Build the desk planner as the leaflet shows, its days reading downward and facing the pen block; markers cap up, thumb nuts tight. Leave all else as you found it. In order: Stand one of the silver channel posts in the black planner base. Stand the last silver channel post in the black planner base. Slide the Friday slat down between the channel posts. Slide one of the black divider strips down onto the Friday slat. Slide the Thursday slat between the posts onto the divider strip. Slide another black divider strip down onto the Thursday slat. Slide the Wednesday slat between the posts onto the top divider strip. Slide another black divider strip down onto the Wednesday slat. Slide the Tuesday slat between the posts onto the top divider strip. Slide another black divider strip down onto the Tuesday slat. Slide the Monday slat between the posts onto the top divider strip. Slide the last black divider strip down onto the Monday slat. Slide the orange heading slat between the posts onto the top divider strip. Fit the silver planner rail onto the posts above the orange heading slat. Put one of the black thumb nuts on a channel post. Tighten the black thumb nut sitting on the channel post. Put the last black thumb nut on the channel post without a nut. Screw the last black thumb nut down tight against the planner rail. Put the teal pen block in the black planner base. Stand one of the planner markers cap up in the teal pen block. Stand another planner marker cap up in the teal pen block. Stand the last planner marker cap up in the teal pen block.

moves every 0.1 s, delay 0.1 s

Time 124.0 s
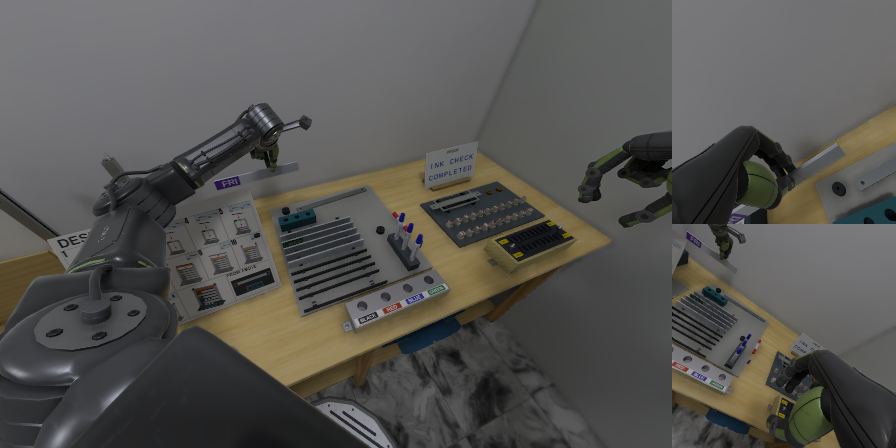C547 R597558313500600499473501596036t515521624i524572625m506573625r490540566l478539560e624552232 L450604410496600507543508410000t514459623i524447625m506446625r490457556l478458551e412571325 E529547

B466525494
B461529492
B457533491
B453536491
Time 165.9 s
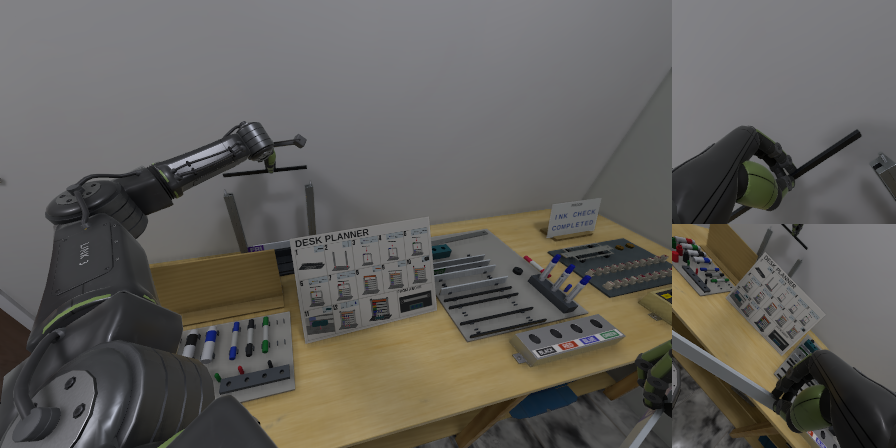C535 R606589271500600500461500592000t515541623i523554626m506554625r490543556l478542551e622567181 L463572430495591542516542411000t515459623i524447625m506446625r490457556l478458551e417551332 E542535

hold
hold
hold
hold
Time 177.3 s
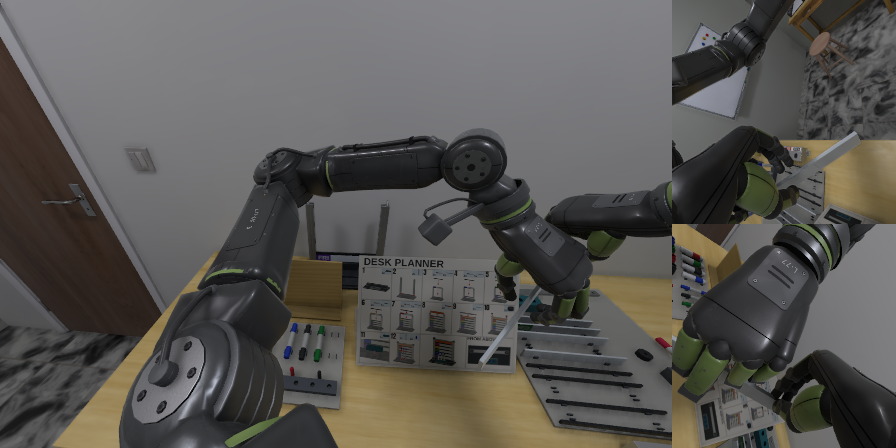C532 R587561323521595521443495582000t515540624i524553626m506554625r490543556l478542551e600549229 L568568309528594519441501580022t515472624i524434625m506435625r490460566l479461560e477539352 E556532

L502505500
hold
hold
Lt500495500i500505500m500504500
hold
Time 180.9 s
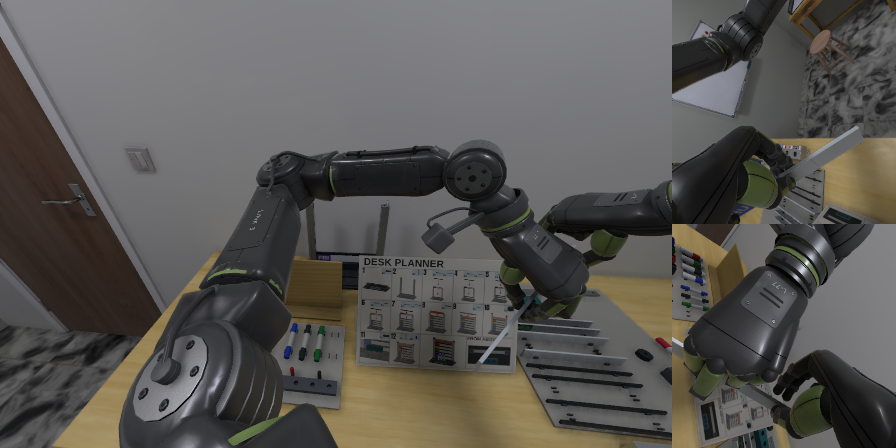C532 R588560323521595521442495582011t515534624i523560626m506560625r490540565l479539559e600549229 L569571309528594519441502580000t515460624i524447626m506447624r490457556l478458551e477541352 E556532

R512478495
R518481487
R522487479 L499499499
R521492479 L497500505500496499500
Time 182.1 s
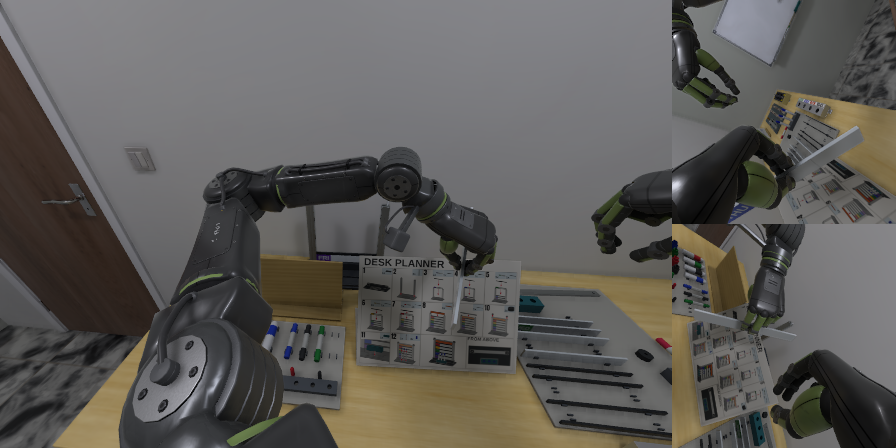C532 R599550315521595521442495582011t515534624i523560626m506560625r490540566l478539559e602544224 L557574337528592527409516539000t515460624i523447626m506447624r490457556l478458551e451549350 E556532

L475503555497469492500
L474504555497469493500
L474503556497468493500
L475503556497468493500
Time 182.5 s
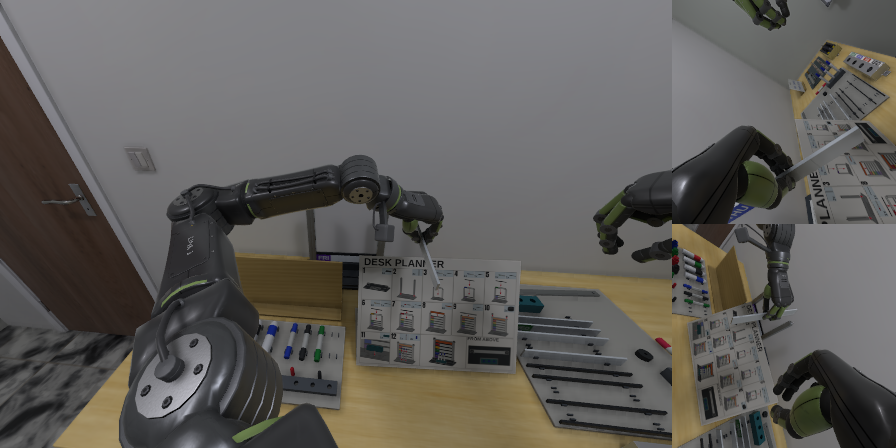C532 R600550315521595521443495582011t515534624i523560626m506560625r490540566l478539559e602544224 L546576363524591534404528494000t515460624i523447626m506447624r490457556l478458551e437555345 E556532

L476503555497469493500
L475503556497468492500
L475503557497468492500
L475503557497468493500
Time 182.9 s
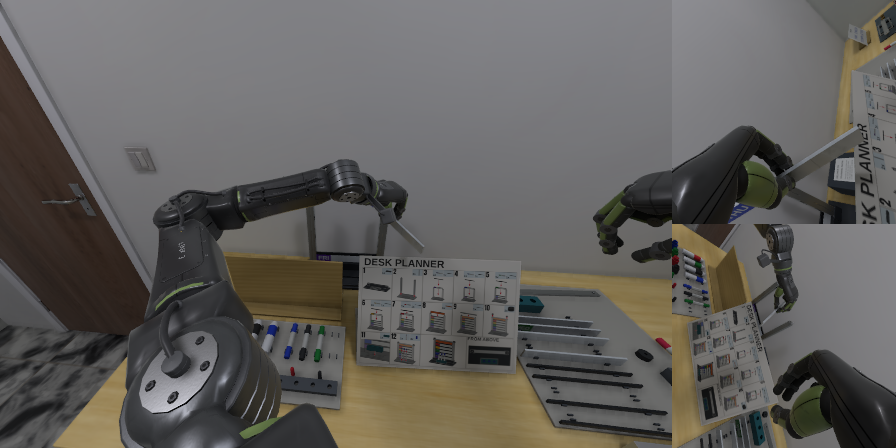C532 R600550315521595521443495582011t515534624i523560626m506560625r490540566l478539559e602544224 L534578388517591538422536449000t515460624i523447626m506447624r490457556l478458551e433556343 E556532

L476502556497469493500t509452466i492531481
L477502554498469493500
Re498500502 L477502553498470493500e521493510
L480502546498474494500
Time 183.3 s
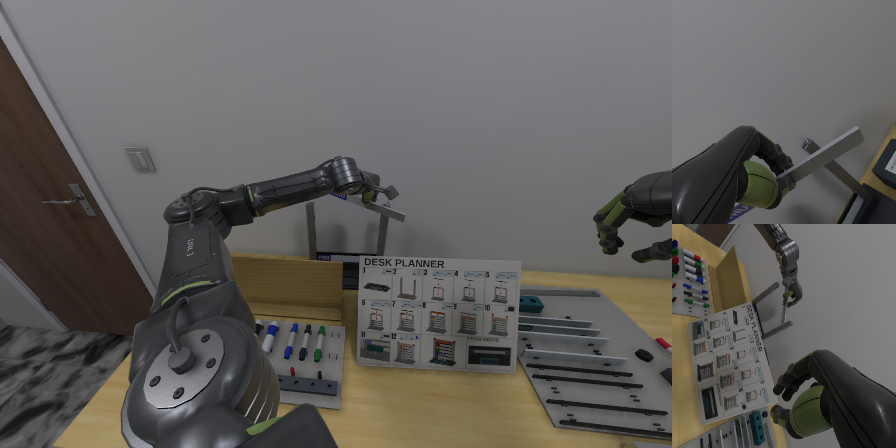C532 R600550315521595521443495582011t515534624i523560626m506560625r490540566l478539559e602544224 L523580414509591539458539418000t515460624i524448626m506447624r490457556l478458551e437556345 E556532

L483499538498478495500
L489500526498484497500
L494499516500490498500
L497498507500495499500
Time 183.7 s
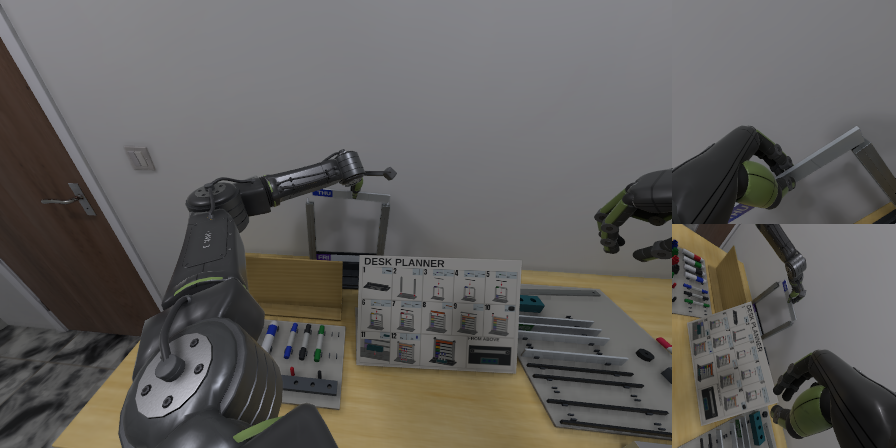C532 R600549315521595521443495582011t515534624i523560626m506560625r490540566l478539559e602543224 L515581431503593537490537408000t515460624i524448626m506447624r490457556l478458551e445553349 E556532

hold
hold
hold
hold
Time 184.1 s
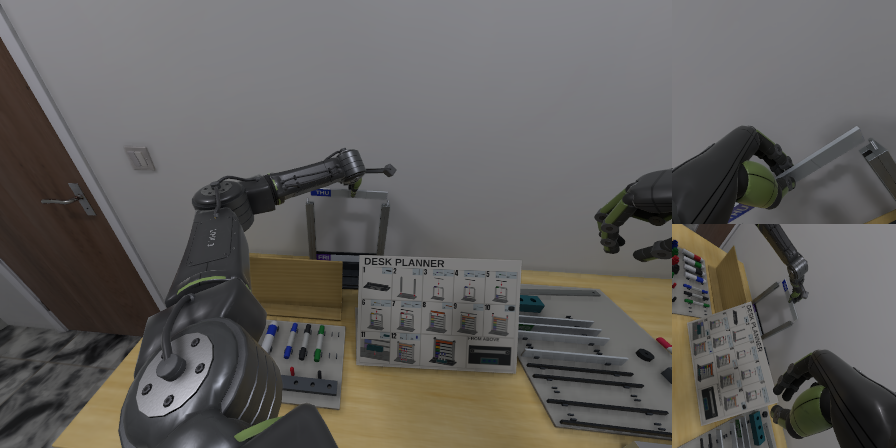C532 R600549315521595521443495582011t515534624i523560626m506560625r490540566l478539559e602543224 L514581433502593537495537407000t515460624i524448626m506447624r490457556l478458551e447553349 E556532

L500500497505500500500
L499502495510500499500
L497505494513500499500
L497505493514500499500
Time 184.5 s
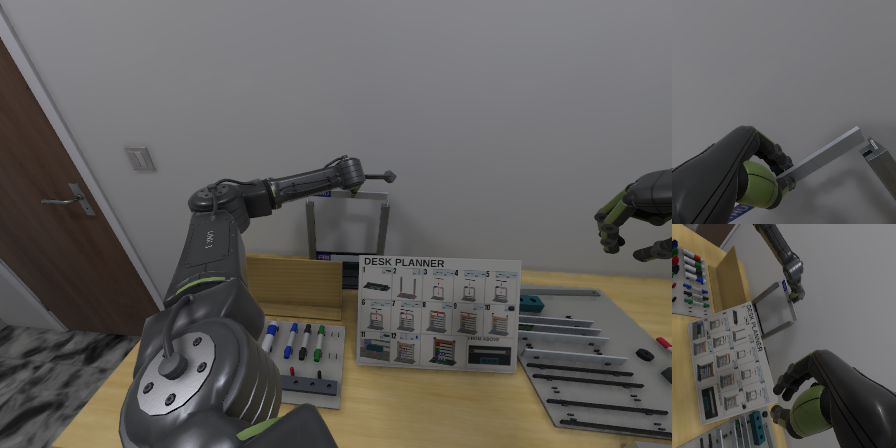C532 R600549315521596521443495582011t515534624i523560626m506560625r490540566l478539559e602543224 L514582433503589546495546411000t515460624i524448626m506447624r490457556l478458551e445554349 E556532

L497505493513500499500
L498503494510501500500
L499504496506501500500
L500505498502500500500
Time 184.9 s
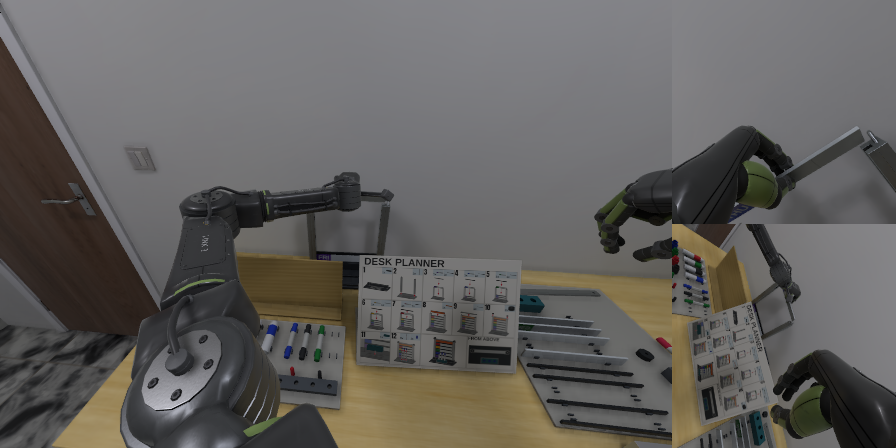C532 R600549315521595521443495582011t515534624i523560626m506560625r490540566l478539559e602543224 L513584431504580561495561421000t515460624i524448626m506447624r490457556l478458551e441556347 E556532

L499505499
L500504499
L502502498t508453467i491531480m498523485
L504501497
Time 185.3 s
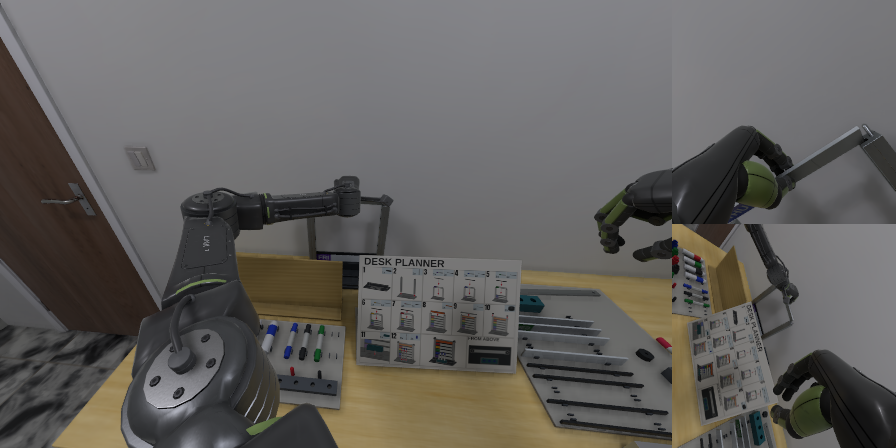C532 R600549315521595521443495582011t515534624i523560626m506560625r490540566l478539559e602543224 L513587432504579561495561421000t515460624i524448626m506447624r490457556l478458551e441557347 E556532

L503501498500500499500
L501501499500500498500
L499501499499500498500
L497501499497500498500
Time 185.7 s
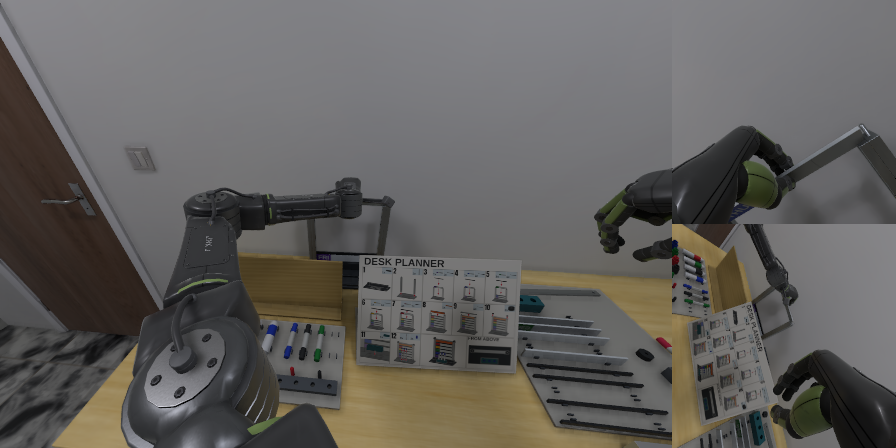C532 R600549315521595521443495582011t515534624i523560626m506560625r490540566l478539559e602543224 L514588432505579561497561421000t515460624i524448625m506447625r490457556l478458551e442557348 E556532

L497500500493500499500
L498499502488500501500
L499499504484500502500
L500499504482500502500
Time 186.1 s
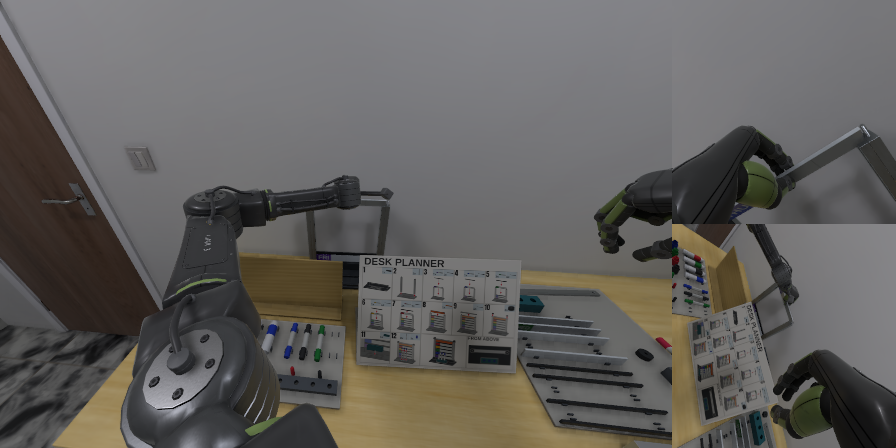C532 R600549315521595521443495582011t515534624i523560626m506560625r490540566l478539559e602543224 L514588432506586550497550413000t515460624i524448625m506447625r490457556l478458551e442556348 E556532

L500500504482500502500
L499500503483500501500
L500500501489500500500
hold
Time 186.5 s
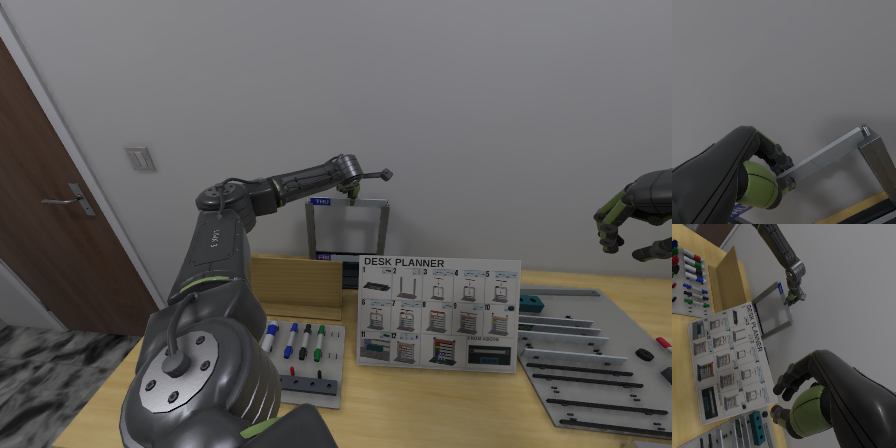C532 R600549315521595521443495582011t515534624i523560626m506560625r490540566l478539559e602543224 L513589433504596526497526404000t515460624i524448625m506447625r490457556l478458551e448554350 E556532

hold
hold
Lt509453467i491532479
hold
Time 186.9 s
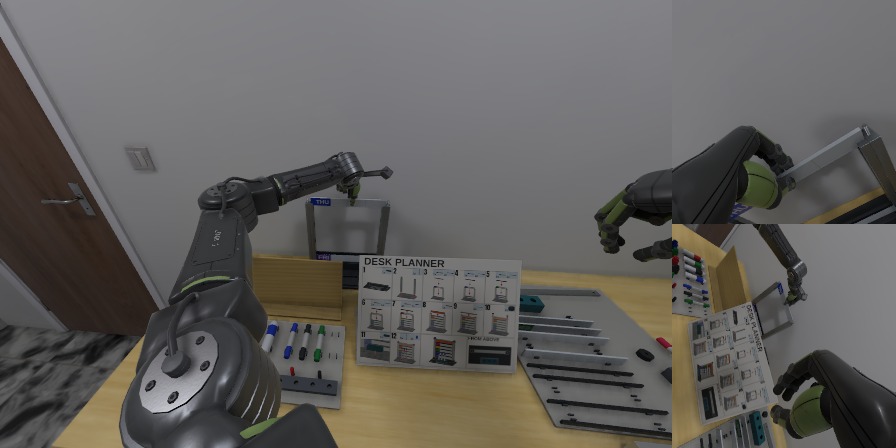C532 R600549315521595521443495582011t515534624i523560626m506560625r490540566l478539559e602543224 L514589433504597525497525403000t515460624i524448625m506447625r490457556l478458551e449554350 E556532

L499497499
hold
hold
hold
L499500499495501501500
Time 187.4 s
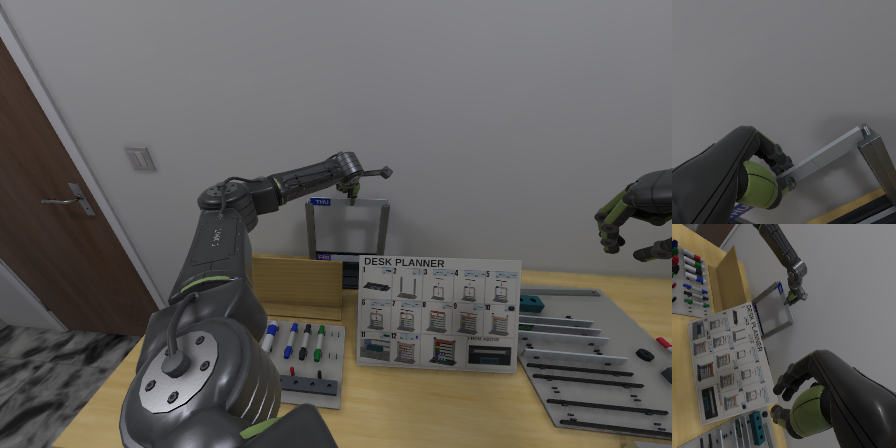C532 R600549315521595521443495582011t515534624i523560626m506560625r490540566l478539559e602543224 L513589433504597525497525403000t515460624i524448625m506447625r490457556l478458551e449554350 E556532

L499503501489501501500
L501508501488500501500
L501516500490500501500
L500528499494500501500
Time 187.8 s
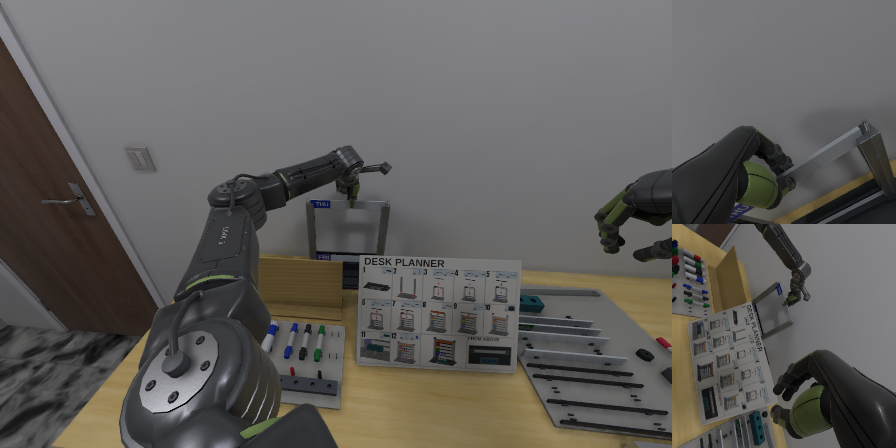C532 R600549315521595521443495582011t515534624i523560626m506560625r490540566l478539559e602543224 L514592434503599511496511401000t515460624i524448625m506447625r490457556l478458551e453553351 E556532

L498538499e504506501
L498542498
L499542498
L499543498
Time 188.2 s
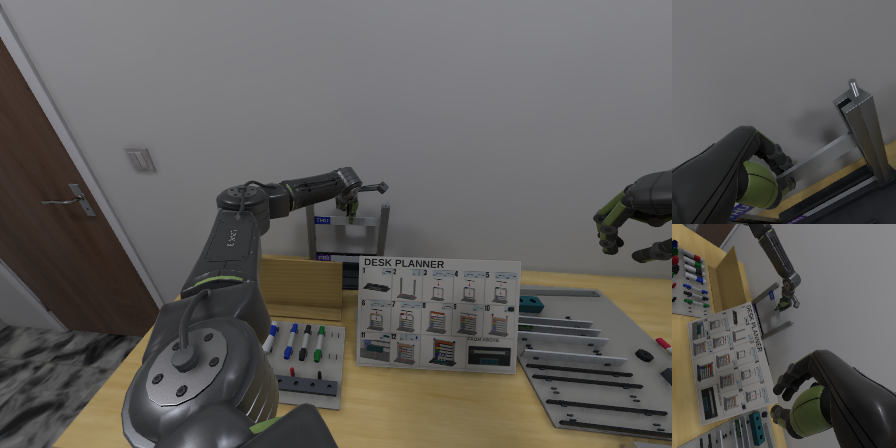C532 R600550315521595521442495582011t515534624i523560626m506560625r490540566l478539559e602544224 L513610434502600507496508400000t515460624i524448625m506447625r490457556l478458551e455556352 E556532

L500542498
L499542498
L499540498
L499532498
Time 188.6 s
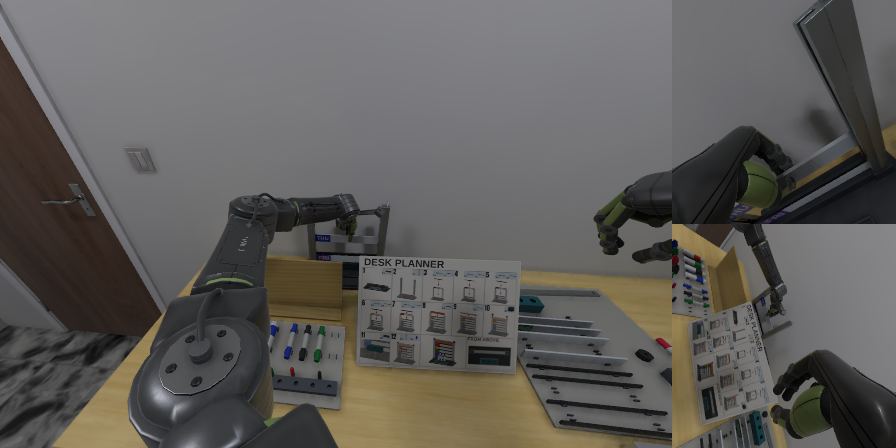C532 R600550315521595521443495582011t515534624i523560626m506560625r490540566l478539559e602544224 L513629434502600507496507400000t515460624i524448625m506447625r490457556l478458551e457561352 E556532

L499523498
L500514498e508504500
L500509498e507502500
Lt508453468i491533478e506502501
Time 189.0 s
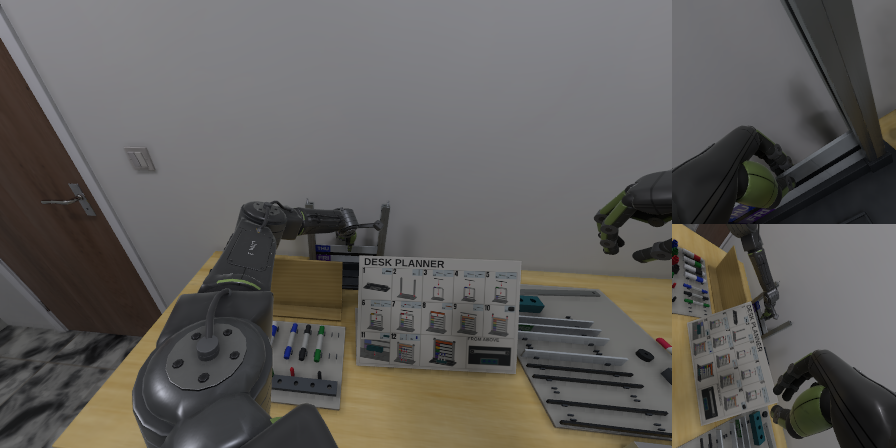C532 R600550315521595521443495582011t515534624i523560626m506560625r490540566l478539559e602544224 L513639434502600508496508400000t515460624i524448625m506447625r490457556l478458551e461565352 E556532

L499499498
hold
hold
Lt503473488i495518491m499512493
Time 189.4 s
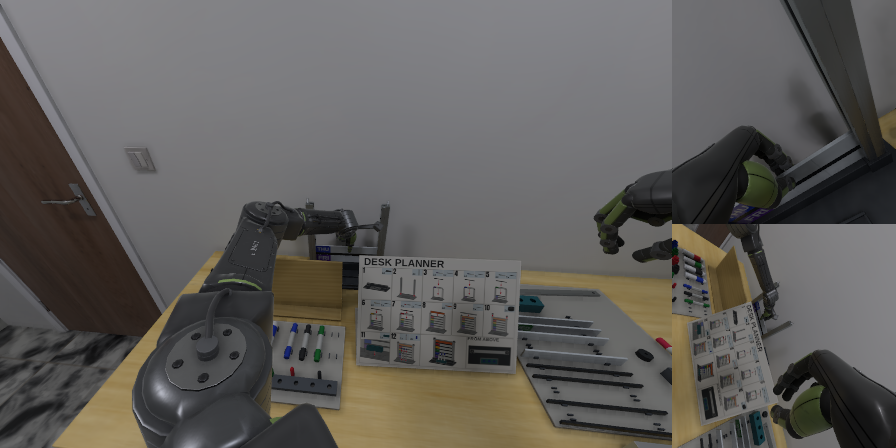C532 R600550315521595521443495582011t515534624i523560626m506560625r490540566l478539559e602544224 L513640434503600508496508400000t515460624i524448625m506447625r490457556l478458551e461565353 E556532

Lt499500500i500501500m500501500
Lt500502500i500498500m500498500
Lt500503500i499496500m500496500
Lt500504499i500493499m500495499r500501502l500501501
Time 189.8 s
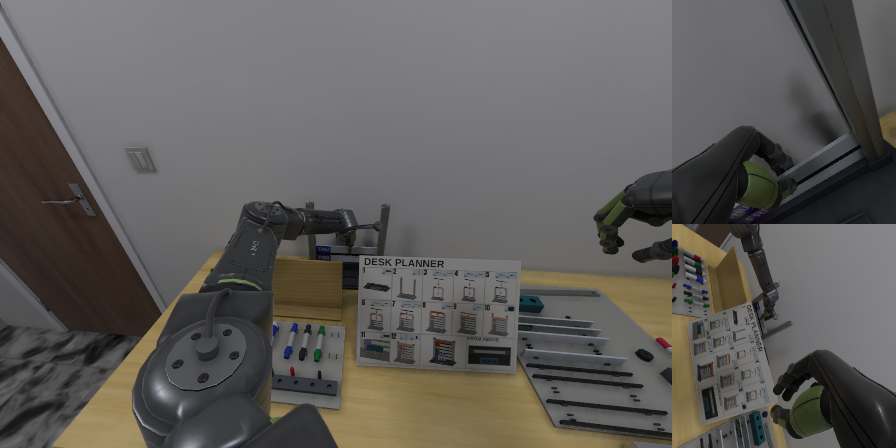C532 R600550315521595521443495582011t515534624i523560626m506560625r490540566l478539559e602544224 L513640434502600508496508400003t515463624i524446626m507445625r490457556l478458551e461565353 E556532

L500499498t500504500i500493499m499495500r500500504l501502505
Lt500502500i499496500m499497501r500501504l500501503
Ll501502503
Li500501500r500503504l501502503
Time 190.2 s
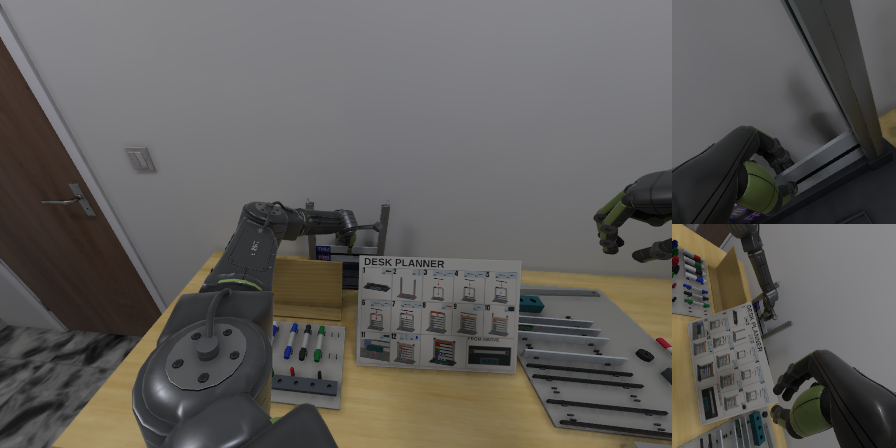C532 R600550315521595521443495582011t515534624i523560626m506560625r490540566l478539559e602544224 L513640434502600508496508400012t515467624i524439625m506440625r490458560l478460555e461565353 E556532

Lr500502504
Lr500501505l500500502
Lr500500502l500500501
L500493498r500500502l500500501
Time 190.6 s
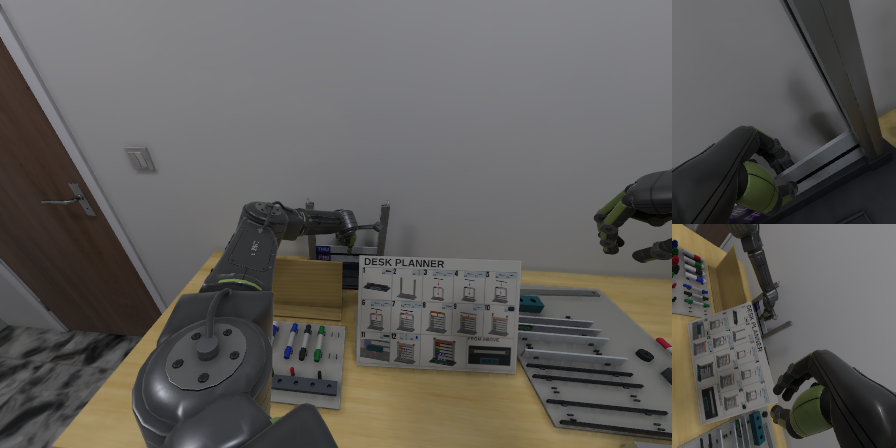C532 R600550315521595521443495582011t515534624i523560626m506560625r490540566l478539559e602544224 L513640434502600508496508400012t515467624i524440625m506440625r490460565l479461558e461565353 E556532

L500485498l500500501
L499479490
L498477476l500499501
L498477462500501500500
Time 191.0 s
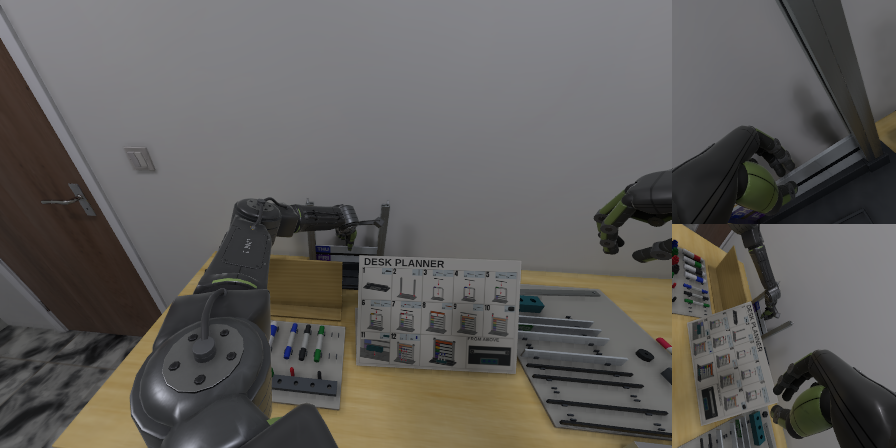C532 R600550315521596521443495582011t515534624i523560626m506560625r490540566l478539559e602544224 L513634431502600508496508400012t515467624i524440625m506439626r490460566l479461559e458563352 E556532

L499477452
L503470452500502500500
L509458460499503500500
L514449467499504500500
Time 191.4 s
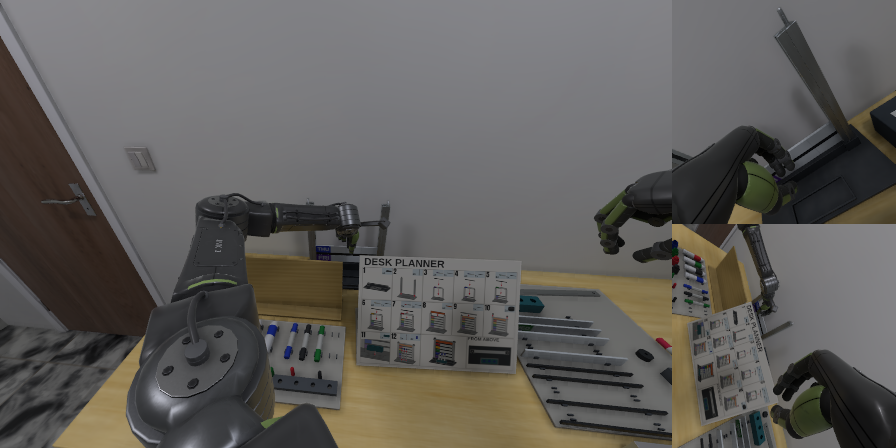C532 R600550315521595521443495582011t515534624i523560626m506560625r490540566l478539559e603544224 L514622413503600508493508401012t515467624i524440625m506440626r490460566l479461560e445560349 E556532

L516446470499505501500
L519448467499506501500
L523453462499508501500
L527463455498509501500e512491504
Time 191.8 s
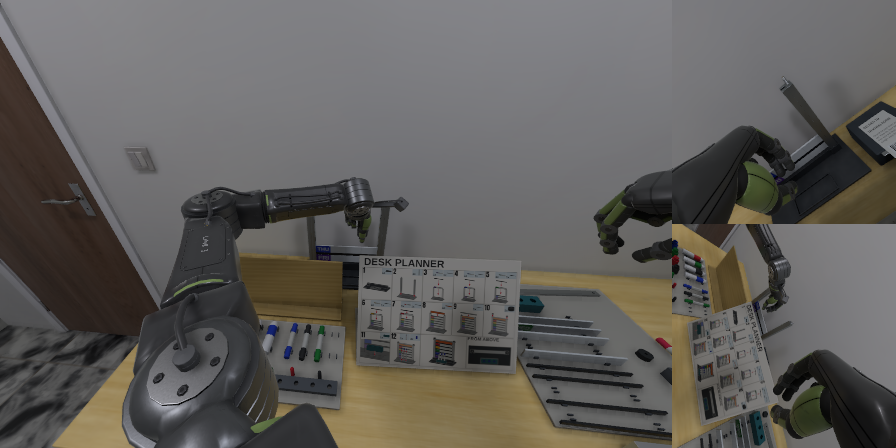C532 R600550315521596521443495582011t515534624i523560626m506560625r490540566l478539559e602544224 L521600399503600508486508401012t515467624i524440625m506440626r490460566l479461560e442557347 E556532

L529476450498510501500e515490505
L532486446499510501500e519493507
L533494445499510501500e523493507
Re499498500 L533498444499511501500
